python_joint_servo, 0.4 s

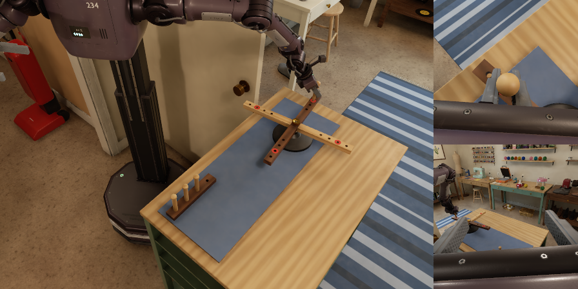R joints 44 44 -13 113 -65 36 -115, 444 -54 591, -3 100 -7, 100 3 5, 110. L joints -18 92 -108 67 25 -13 25, -114 816 127, -9 58 -81, 98 18 2, 15. Torso joints 912. Base. Camera 1090 529 1087, -66 -8 -74, -12 99 0
right.servo_j([0.763, 0.773, -0.222, 1.968, -1.129, 0.627, -2.009])
right.gripper.move(0.110)
left.servo_j([-0.318, 1.607, -1.880, 1.167, 0.430, -0.225, 0.429])
left.gripper.move(0.015)
torso.move(0.912)
base.move(0.000, 0.000, 0.000)

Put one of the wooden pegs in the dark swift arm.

right.servo_j([0.765, 0.771, -0.224, 1.967, -1.129, 0.625, -2.009])
left.servo_j([-0.335, 1.553, -1.897, 1.096, 0.480, -0.207, 0.477])
left.gripper.move(0.000)
